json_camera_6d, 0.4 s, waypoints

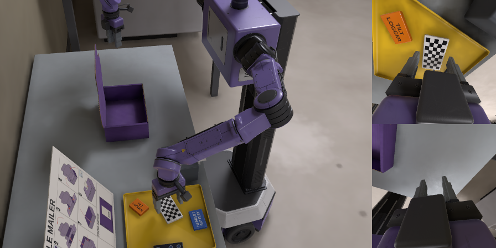R -309 -356 1778, -2 73 68, -72 -49 50, 40. L -57 260 1343, -2 73 68, 89 -30 35, 71. Base. Camera 1147, 2 -73 -68
{"right": {"position": [-0.309, -0.356, 1.778], "rotation": [-0.697, 0.480, -0.533, -0.717, -0.488, 0.497], "gripper": 0.040}, "left": {"position": [-0.057, 0.260, 1.343], "rotation": [-0.465, -0.614, 0.638, 0.885, -0.304, 0.353], "gripper": 0.071}, "base": [0.000, 0.000, 0.000]}

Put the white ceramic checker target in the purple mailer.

{"right": {"position": [-0.309, -0.356, 1.779], "rotation": [-0.697, 0.480, -0.533, -0.717, -0.488, 0.497], "gripper": 0.040}, "left": {"position": [-0.057, 0.274, 1.356], "rotation": [-0.465, -0.615, 0.637, 0.885, -0.302, 0.355], "gripper": 0.071}, "base": [0.000, 0.000, 0.000]}
